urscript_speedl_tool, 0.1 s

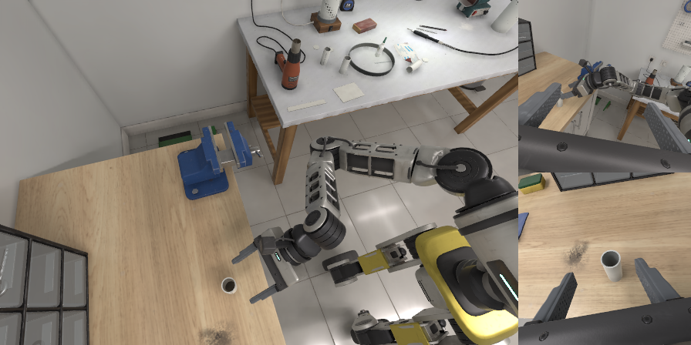R -6 598 52, -68 63 -36, -47 0 88, 77. L 285 342 -129, -57 21 79, 81 1 58, 110. Camera 715, 3 89 46, 100 -3 0

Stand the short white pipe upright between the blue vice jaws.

speedl(in_tool([-0.009, 0.025, 0.083, 0.00, 0.00, 0.00]), a=5) # right
rq_move(90) # right
speedl(in_tool([0.000, 0.000, 0.000, 0.00, 0.00, 0.00]), a=5) # left
rq_move(0) # left
